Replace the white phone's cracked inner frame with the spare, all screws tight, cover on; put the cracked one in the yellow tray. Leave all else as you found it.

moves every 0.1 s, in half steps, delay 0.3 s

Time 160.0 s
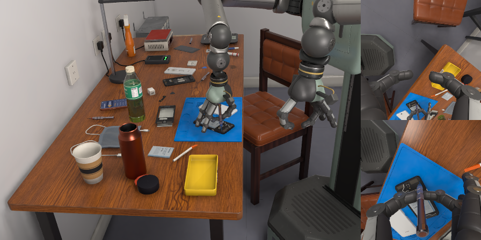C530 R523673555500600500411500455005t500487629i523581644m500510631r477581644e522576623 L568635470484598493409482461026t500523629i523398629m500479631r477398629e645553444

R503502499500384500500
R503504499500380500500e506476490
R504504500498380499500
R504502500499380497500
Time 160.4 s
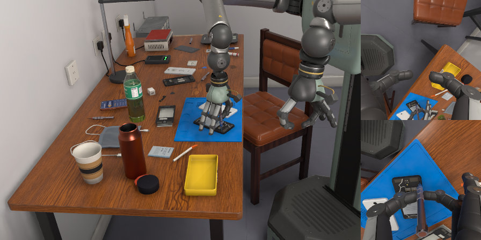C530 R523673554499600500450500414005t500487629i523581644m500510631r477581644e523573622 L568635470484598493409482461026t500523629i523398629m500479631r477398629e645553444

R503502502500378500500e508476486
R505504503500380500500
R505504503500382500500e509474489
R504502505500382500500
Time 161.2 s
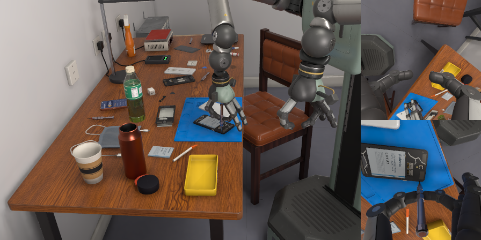C530 R524673554499600500595501468005t500487629i523581644m500510630r477581644e527561617 L568635470484598493409482461026t500523629i523398629m500479631r477398629e645553444

R501502505500382500500
R500502507500384500500e506492490
R499502506500386500500
R499502506500386500500e504496493
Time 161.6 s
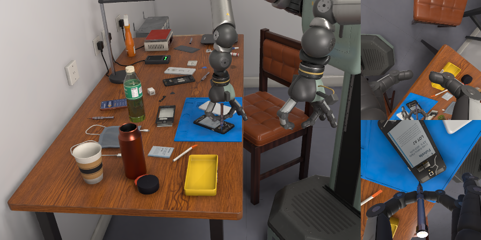C530 R524673555500600500578500563005t500487629i523581644m500510630r477581644e530556615 L568635470484598493409482461026t500523629i523398629m500479631r477398629e645553444

R499502506500386500500e499502497
R500502504500384500500e496510500
R498504503501386498500
R498502503501386498500e498506499
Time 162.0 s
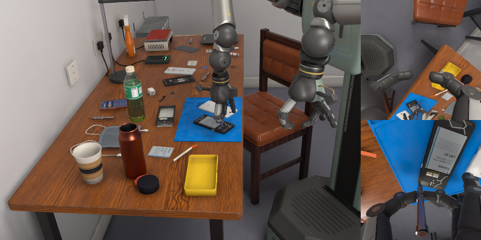C530 R524673555500600500515500599005t500487629i523581644m500510631r477581644e531554614 L568635470484598493409482461026t500523629i523398629m500479631r477398629e645553444

R498502503498386499500
R498504503498386499500e496508500
R499502502500384500500
R499502502500382500500
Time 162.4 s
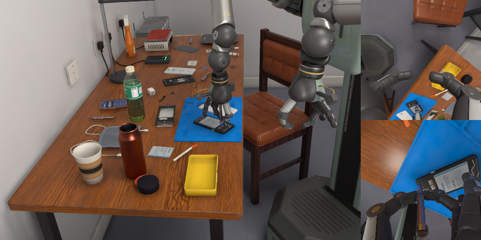C530 R523673555500600500436500577005t500487629i523581644m500510630r477581644e531554614 L568635470484598493409483461026t500523629i523398629m500479631r477398629e645553444

R500504500500408500500
R501502503500456500500
R501502503500486500500
hold
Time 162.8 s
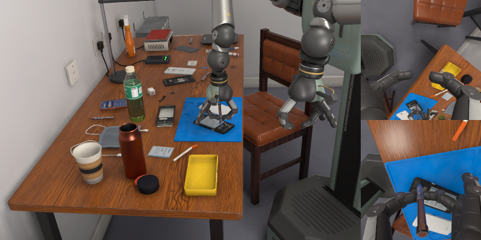C530 R523674555500600500400500508005t500487629i523581644m500510630r477581644e532552612 L568635470484598493409482461026t500523629i523398629m500479631r477398629e645553444

hold
R501494503
R501486503500508500500e497504510
R503488502500550500500e479530527
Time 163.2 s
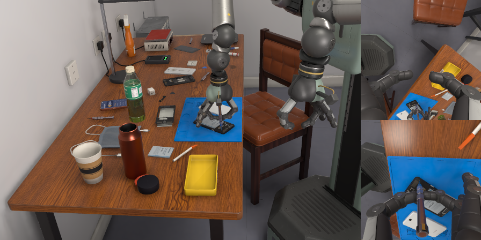C530 R523673555500600500400500502005t500487629i523581644m500510631r477581644e532551612 L568635470484598493409482461026t500523629i523398629m500479631r477398629e645553444

R504496505500594500500e466558538
R501498505500614500500
R502498504500618500500
R506498501500620500500
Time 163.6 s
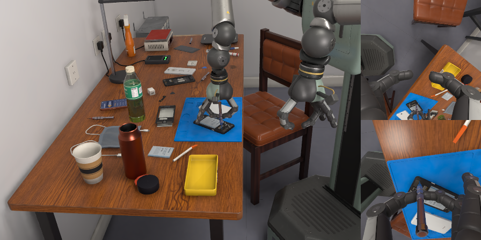C530 R523672555500600500407500537005t500487629i523581644m500510631r477581644e529557617 L568635470484598493409482461026t500523629i523398629m500479631r477398629e645553444

R506500501502618501500
R504500500502620501500
R503498499500620500500
R504498500500618500500e494518506
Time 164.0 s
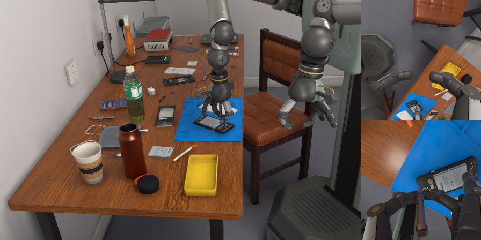C530 R524672555500600500470500595005t500487629i523581644m500510631r477581644e526564621 L568635470484598493409482461026t500523629i523398629m500479631r477398629e645553444

R504498500500618500500e498508499
R503500499502618501500
R501500498502618501500
R501498498500618500500
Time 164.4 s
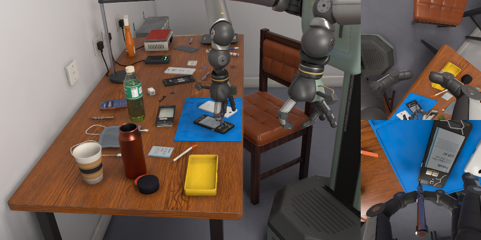C530 R524672555501600500556500583005t500487629i523581644m500510631r477581644e524568622 L568635470484598493409483461026t500523629i523398629m500479631r477398629e645553444

R501498498499620502500e498506499
R501498498499618502500e502494492
R501498498500616500500e500500496
R500500500500618500500e499510495
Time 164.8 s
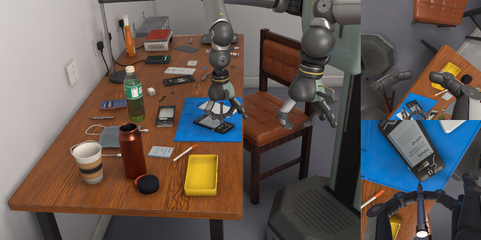C530 R524672554500600499600500508005t500487629i523581644m500510631r477581644e523572623 L568635470484598493409483461026t500523629i523398629m500479631r477398629e645553444

R497498501500620500500e501498494
R497498501500618500500e501498494
R497498501500618500500e500500496
R498500503500618500500e500500496
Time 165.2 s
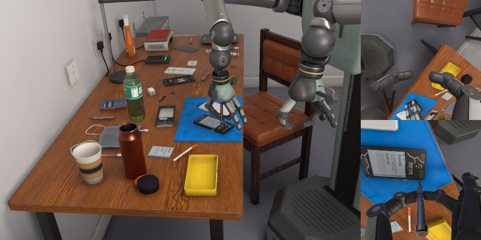C530 R524672554499600500569500428005t500487629i523581644m500510631r477581644e523572622 L568635470484598493409483461026t500523629i523398629m500479631r477398629e645553444

R498498503500618500500
R500498504500618500500e500500500
R499500506500620500500e501498498
R499498506499618502500
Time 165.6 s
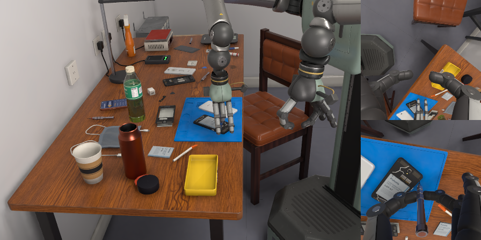C530 R523672554500600500477500403005t500487629i523581644m500510631r477581644e523573622 L568635470484598493409482461026t500523629i523398629m500479631r477398629e645553444

R500498504500612500500
R501498505500570500500
hold
hold
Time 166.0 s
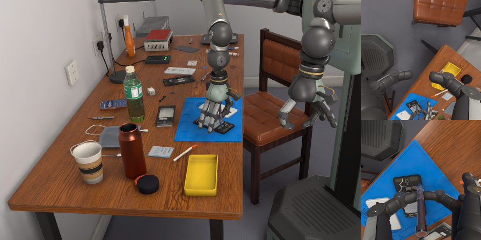C530 R523672554500600500413500451005t500487629i523581644m500510631r477581644e523575623 L568635470484598493409482461026t500523629i523398629m500479631r477398629e645553444

R502498501500500500500
hold
R502500501
R502508501e500498496
R501514503
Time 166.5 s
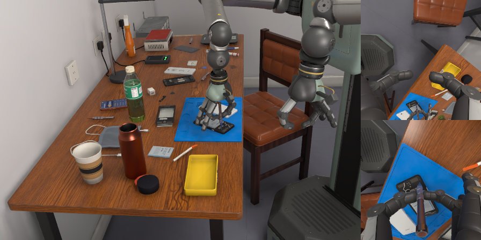C530 R523672555500600500411500455005t500487629i523581644m500510631r477581644e523576624 L568635470484598493409482461026t500523629i523398629m500479631r477398629e645553444

R501510503
R503502502500492500500
R502504501500450500500
R503502499500406500500
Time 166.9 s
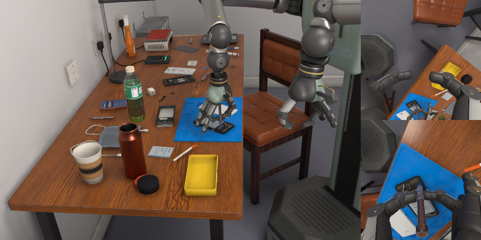C530 R523673555500600500411500455005t500487629i523581644m500510630r477581644e523576623 L568635470484598493409482461026t500523629i523398629m500479631r477398629e645553444

R503502499500386500500e505476491
R503504502500382500500
R503504502500380500500
R504502500500380500500e507478488
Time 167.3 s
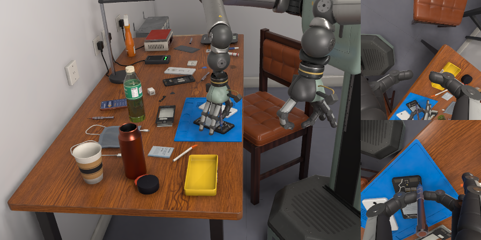C530 R523673554499600500450500413005t500487629i523581644m500510630r477581644e523572622 L568635470484598493409483461026t500523629i523398629m500479631r477398629e645553444

R503502502501380498500
R505502503501378498500e509472489
R504504505498378499500
R504504505498380499500
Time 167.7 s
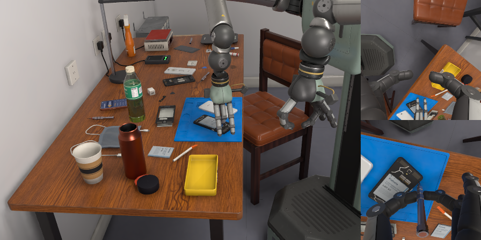C530 R524673554499600500545500411005t500487629i523581644m500510630r477581644e525567620 L568635470484598493409483461026t500523629i523398629m500479631r477398629e645553444

R504502505500380500500e511474486
R504502505500380500500
R503502507500380500500e513472487
R503502507500380500500
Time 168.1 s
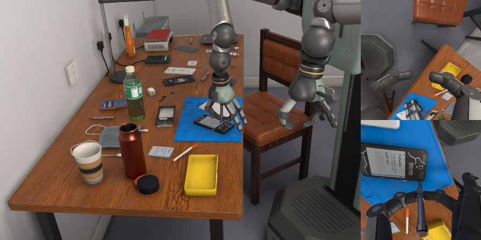C530 R524673554500600499598500479005t500487629i523581644m500510630r477581644e527561618 L568635470484598493409482461026t500523629i523398629m500479631r477398629e645553444

R501502505500384500500
R500502507500384500500e507490492
R500502507498384499500
R499502506498386499500e499502497
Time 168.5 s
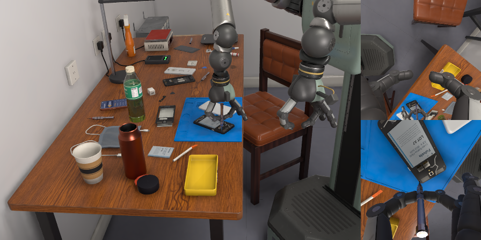C530 R525673554500600500585500553005t500487629i523581644m500510630r477581644e530556615 L568635470484598493409482461026t500523629i523398629m500479631r477398629e645553444

R497502505500386500500e498504496
R498502503500386500500e497508498
R498502503500388500500
R498502503500386500500e499504497
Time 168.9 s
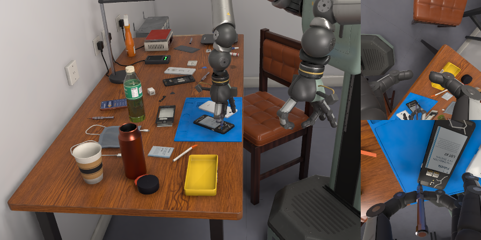C530 R524673555500600500514500599005t500487629i523581644m500510630r477581644e530554615 L568635470484598493409482461026t500523629i523398629m500479631r477398629e645553444

R498502503500386500500e496510500
R498502503500388500500e496510500
R497502501500386500500
R498502499500382500500
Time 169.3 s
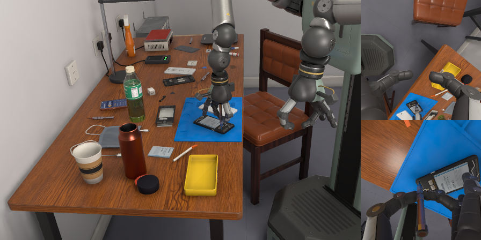C530 R523673555500600500436500576005t500487629i523581644m500510630r477581644e530554615 L568635470484598493409482461026t500523629i523398629m500479631r477398629e645553444

R500502500500406500500
R501502503500456500500
hold
hold
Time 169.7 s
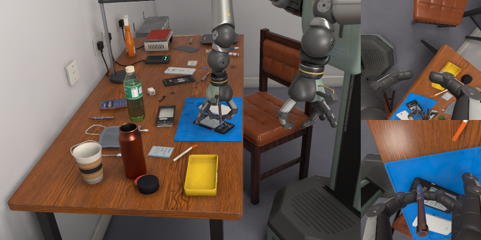C530 R523673555499600500400499503005t500487629i523581644m500510630r477581644e532552612 L568635470484598493409482461026t500523629i523398629m500479631r477398629e645553444

R501494503
R501486503500508500500
R503488502500550500500e481528524
R505494503500594500500e465558540
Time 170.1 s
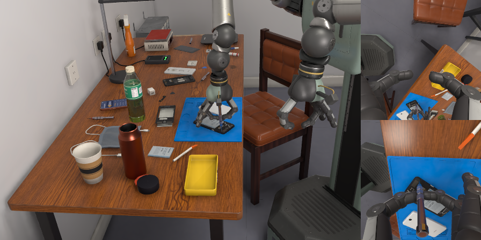C530 R523673555500600500400500503005t500487629i523581644m500510631r477581644e532551612 L568635470484598493409483461026t500523629i523398629m500479631r477398629e645553444

R501500505500614500500
R501498505500618500500
R506498501500620500500
R506498501500618500500
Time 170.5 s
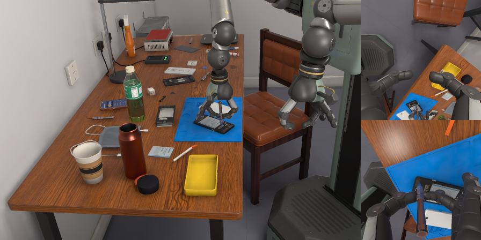C530 R523672555500600500425500566005t500487629i523581644m500510631r477581644e528559618 L568635470484598493409483461026t500523629i523398629m500479631r477398629e645553444

R504500500500618500500
R503500499502618501500
R504500500502618501500e495516501
R503498499500618500500e498508499
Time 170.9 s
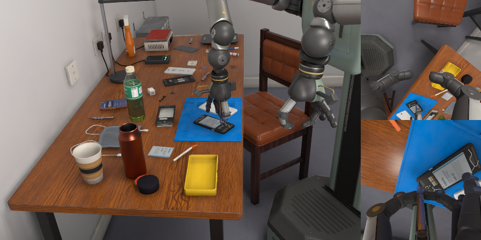C530 R524672555500600500493500600005t500487629i523581644m500510631r477581644e525566622 L568635470484598493409482461026t500523629i523398629m500479631r477398629e645553444

R503498499500618500500
R503498499500618500500
R501498498500620500500
R501500498502618501500e498508496
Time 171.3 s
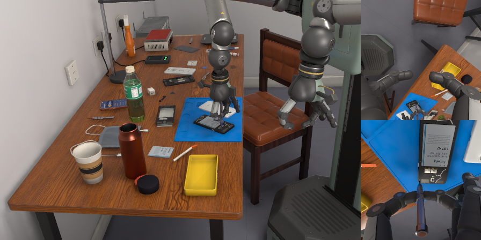C530 R524672555500600500573500569005t500487629i523581644m500510631r477581644e524569623 L568635470484598493409483461026t500523629i523398629m500479631r477398629e645553444

R501500498502618501500e502494489
R501498498500620500500e501498494
R498498499500620500500e498508499
R497498501500620500500e501498494
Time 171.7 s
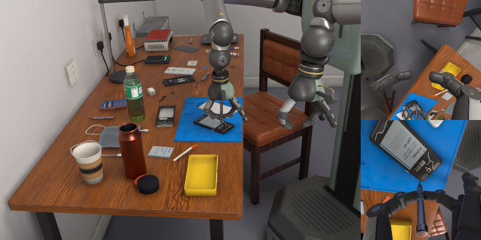C530 R524672554500600500597500476005t500487629i523581644m500510631r477581644e523572622 L568635470484598493409482461026t500523629i523398629m500479631r477398629e645553444

R497498501500618500500e501498494
R499498502500618500500e501500494
R498498503500618500500e500500500
R498498503501620503500
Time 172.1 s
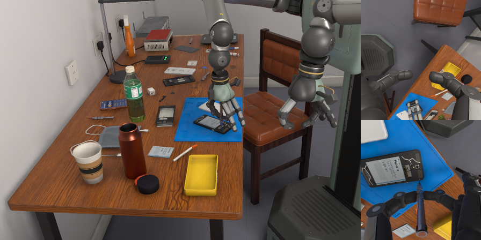C530 R524672554500600500552500414005t500487629i523581644m500510631r477581644e523572622 L568635470484598493409482461026t500523629i523398629m500479631r477398629e645553444

R497498505502618501500e500500496
R500500504500620500500e500498500
R500498504499618502500
R501500505500610500500
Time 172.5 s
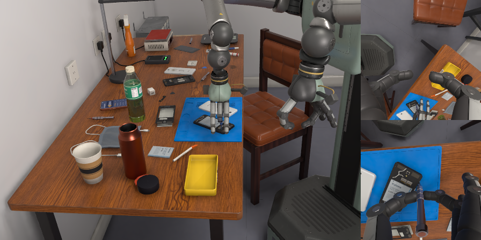C530 R523672554500600500466500406005t500487629i523581644m500510631r477581644e523572622 L568635470484598493409482461026t500523629i523398629m500479631r477398629e645553444

R501498505500570500500e497512505
hold
R502498501
R502500501500500500500
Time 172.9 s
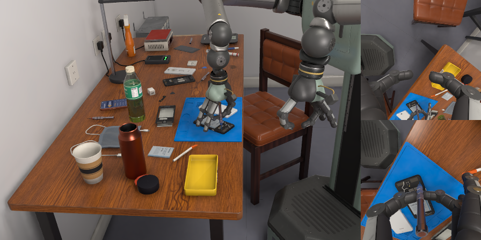C530 R523672555500600500411500454005t500487629i523581644m500510631r477581644e523575623 L568635470484598493409483461026t500523629i523398629m500479631r477398629e645553444

hold
R501500503
R501508503
R502514504
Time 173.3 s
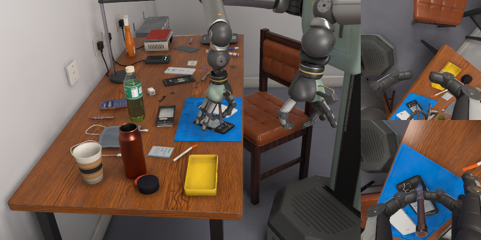C530 R523672554500600500411500455005t500487629i523581644m500510631r477581644e523575623 L568635470484598493409482461026t500523629i523398629m500479631r477398629e645553444

R502510504
R502502501500492500500
R502502501500450500500
R502502501500406500500e504484489
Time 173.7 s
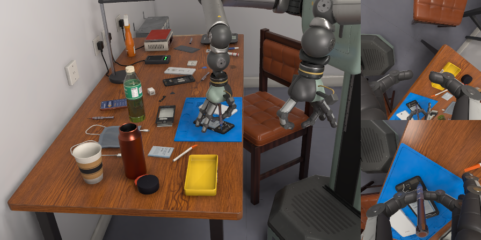C530 R523673555500600500411500455005t500487629i523581644m500510630r477581644e522576623 L568635470484598493409482461026t500523629i523398629m500479631r477398629e645553444

R503502499500384500500
R503502499500380500500e506476490
R504502500498380499500
R504502500498378499500e507476488
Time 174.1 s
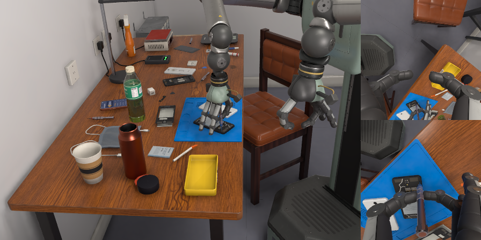C530 R523673554499600500450500414005t500487629i523581644m500510630r477581644e523573622 L568635470484598493409482461026t500523629i523398629m500479631r477398629e645553444

R504502500500380500500
R505502503500380500500
R505502503500380500500e510474487
R505502503500380500500
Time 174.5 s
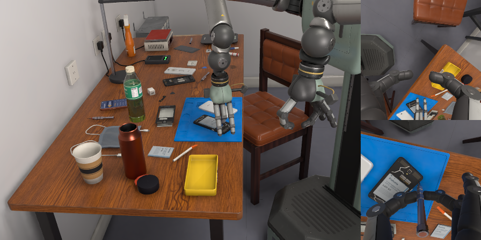C530 R523673554499600500535500406005t500487629i523581644m500510630r477581644e525567620 L568635470484598493409482461026t500523629i523398629m500479631r477398629e645553444

R504502505500380500500
R503502507499380497500e513474487
R501502505499380497500
R503502507500378500500
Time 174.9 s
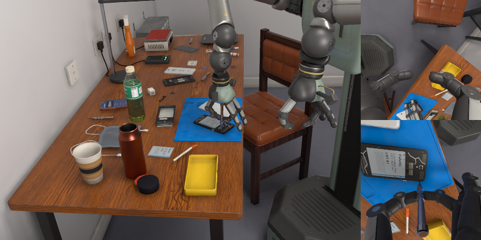C530 R524673554499600500595501469005t500487629i523581644m500510630r477581644e527561618 L568635470484598493409482461026t500523629i523398629m500479631r477398629e645553444

R501502505500382500500e514476480
R501502505498386499500e507490488
R501502505498386499500
R499502506500386500500e498504499
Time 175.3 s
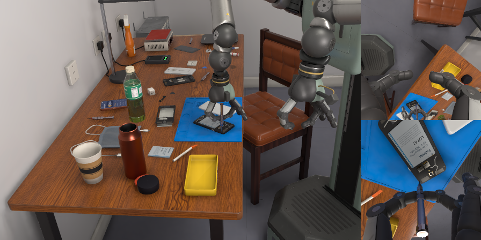C530 R524673555500600500584500554005t500487629i523581644m500510630r477581644e530555614 L568635470484598493409482461026t500523629i523398629m500479631r477398629e645553444

R499502506500386500500
R498502503498386499500e498504499
R498502503500386500500e499504497
R498502503500388500500e497508498
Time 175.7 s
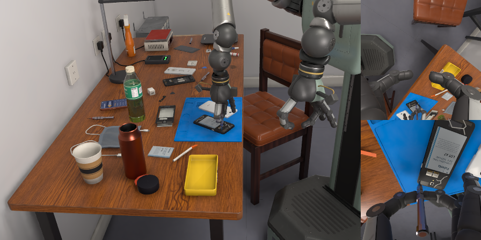C530 R524673555500600500515500599005t500487629i523581644m500510630r477581644e531554614 L568635470484598493409482461026t500523629i523398629m500479631r477398629e645553444

R498502503500388500500e497508498
R497502501500386500500e496510500
R497502501500384500500
R499502502500384500500
